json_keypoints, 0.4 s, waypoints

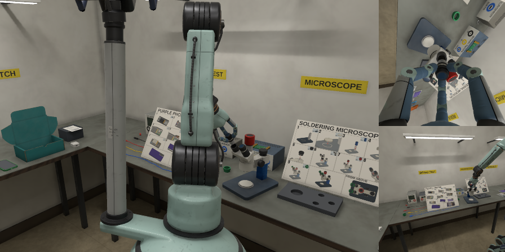R 453 12 261, 45 -34 -82, 76 -34 56, 23, tips 0 -18 146, 17 10 146, -18 11 147. Base. Camera -697 -218 686, 90 31 -31, 33 -95 -1
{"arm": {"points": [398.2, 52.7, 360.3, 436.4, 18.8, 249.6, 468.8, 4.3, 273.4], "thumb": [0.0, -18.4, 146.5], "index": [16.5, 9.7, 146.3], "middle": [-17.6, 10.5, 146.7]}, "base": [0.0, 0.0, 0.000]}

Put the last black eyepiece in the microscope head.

{"arm": {"points": [405.7, 47.3, 342.8, 450.0, 11.0, 236.4, 470.8, 1.6, 251.8], "thumb": [0.0, -3.0, 139.3], "index": [-2.6, -0.3, 135.3], "middle": [2.6, -2.3, 134.7]}, "base": [0.0, 0.1, 0.000]}
